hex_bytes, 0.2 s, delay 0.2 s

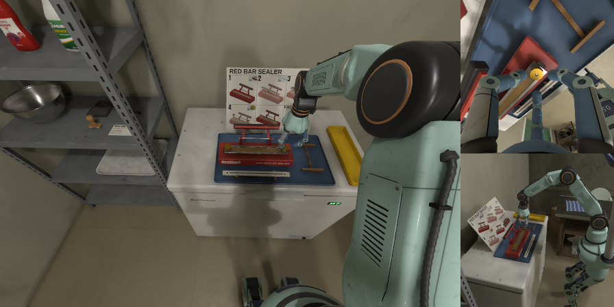R 232 538 480, 0 100 0, 14 0 -99, 41, tips 0 -28 147, 25 14 147, -25 14 147. Base. Head 0 52. Camera 665, 0 79 62, 100 0 0

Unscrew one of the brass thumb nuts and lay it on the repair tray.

7FE8008937FB7FB801D2980082A8007DA7EA8018197E5800800800800800800
